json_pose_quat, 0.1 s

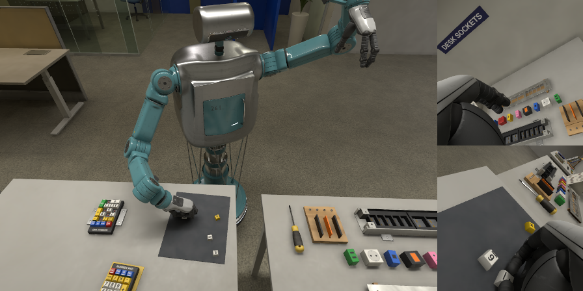R 455 -289 8, 0 -1 -100, 35 94 -1, 4, tips 17 32 106, 18 59 108, 6 43 72. L 397 320 530, 0 0 -100, -100 0 0, 96, tips 15 12 123, 21 -106 124, 4 -106 125. Base. Camera 939 -332 819, -69 26 -68, 35 94 0
{"right": {"position": [0.455, -0.289, 0.008], "rotation": [0.001, -0.176, -0.984, 0.005], "gripper": 0.004, "thumb": [0.017, 0.032, 0.106], "index": [0.018, 0.059, 0.108], "middle": [0.006, 0.043, 0.072]}, "left": {"position": [0.397, 0.320, 0.530], "rotation": [0.002, 0.708, -0.706, 0.000], "gripper": 0.096, "thumb": [0.015, 0.012, 0.123], "index": [0.021, -0.106, 0.124], "middle": [0.004, -0.106, 0.125]}, "base": [0.000, 0.000, 0.000]}

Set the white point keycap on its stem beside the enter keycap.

{"right": {"position": [0.452, -0.296, 0.026], "rotation": [0.000, -0.176, -0.984, 0.005], "gripper": 0.000, "thumb": [0.018, 0.035, 0.105], "index": [0.019, 0.054, 0.106], "middle": [0.006, 0.043, 0.069]}}
